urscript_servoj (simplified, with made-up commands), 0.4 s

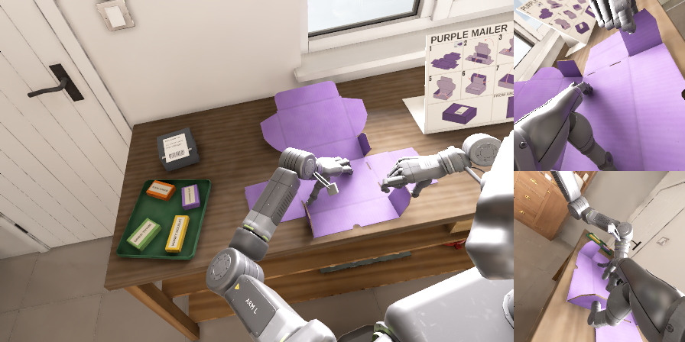R joints 29 59 -27 122 100 -49 -41, 407 -144 54, 14 41 -90, 28 86 43, 29, tips 16 16 107, 16 77 107, 6 44 74, -10 40 66, -21 40 59. L joints 67 20 -61 85 70 -66 -19, 532 -24 -3, 2 -2 -100, -30 95 -2, 96, tips 14 37 106, 21 -130 107, 4 -130 108, -13 -131 104, -30 -124 85. Torso joints 196. Base. Camera 37 274 770, 65 -12 -75, -33 -93 -14
right: servoj([0.4988, 1.0337, -0.4628, 2.1212, 1.7440, -0.8579, -0.7134])
right: rq_move(178)
right: set_thumb([0.016, 0.016, 0.107])
right: set_index([0.016, 0.077, 0.107])
right: set_middle([0.006, 0.044, 0.074])
right: set_ring([-0.010, 0.040, 0.066])
right: set_little([-0.021, 0.040, 0.059])
left: servoj([1.1680, 0.3417, -1.0634, 1.4873, 1.2236, -1.1551, -0.3374])
left: rq_move(0)
left: set_thumb([0.014, 0.037, 0.106])
left: set_index([0.021, -0.130, 0.107])
left: set_middle([0.004, -0.130, 0.108])
left: set_ring([-0.013, -0.131, 0.104])
left: set_little([-0.030, -0.124, 0.085])
set_torso([0.196])
set_base([0.000, 0.000, 0.0000])

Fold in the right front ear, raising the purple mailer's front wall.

right: servoj([0.7681, 0.8195, -0.7192, 2.1197, 1.3539, -1.0426, -0.3360])
right: set_thumb([0.016, 0.017, 0.107])
right: set_middle([0.006, 0.043, 0.074])
left: servoj([1.1599, 0.3375, -1.0744, 1.4758, 1.2175, -1.1570, -0.3343])
left: set_thumb([0.020, 0.034, 0.108])
left: set_middle([0.004, -0.127, 0.111])
left: set_ring([-0.013, -0.130, 0.104])
left: set_little([-0.031, -0.126, 0.084])
set_base([0.000, 0.000, 0.0007])
